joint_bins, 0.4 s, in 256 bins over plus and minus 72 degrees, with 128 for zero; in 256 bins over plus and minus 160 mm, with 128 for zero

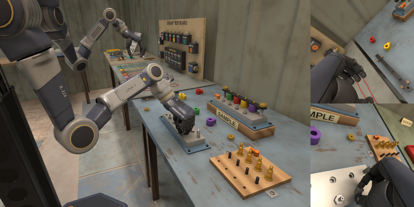R joints 5 16 -31 89 -26 -90 69, 477 -161 45, 1 1 -100, 69 -72 -1, 2, tips 12 34 124, 16 58 125, 7 44 63, -10 43 56, -22 42 51. L joints 70 46 -49 109 51 -96 -4, 438 347 251, 0 0 -100, -98 18 0, 39, tips 15 -20 124, 21 -75 125, 4 -74 125, -12 -75 122, -27 -77 109. Torso joints 636. Base. Camera 204 -688 425, 28 87 -41, 94 -33 -5

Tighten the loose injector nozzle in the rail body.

109 152 139 95 137 92 193 0 129 128 129 128 128 128 128 128 128 128 128 128 128 128 128 128 128 128 128 128 128 128 105 128 128 128 128 128 128 128 128 128 128 128 128 128 128 128 128 128 128 128
